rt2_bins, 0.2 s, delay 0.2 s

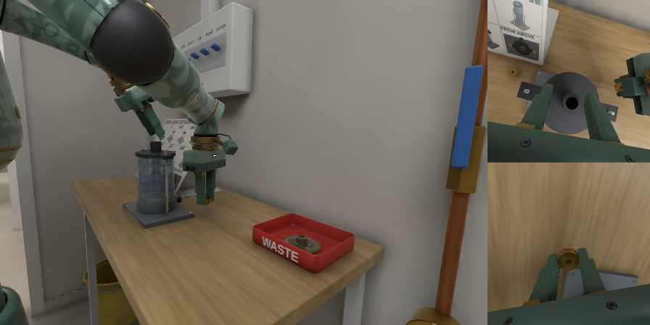R 484 -136 64, 1 1 -100, -92 -38 -1, 26. L 416 12 223, 50 3 -86, 5 -100 0, 42. Base. Camera 177 -655 240, 63 77 -14, 78 -63 3

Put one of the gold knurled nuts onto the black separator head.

0 121 135 149 128 127 208 255 135 157 103 121 152 182 157 128 128 128
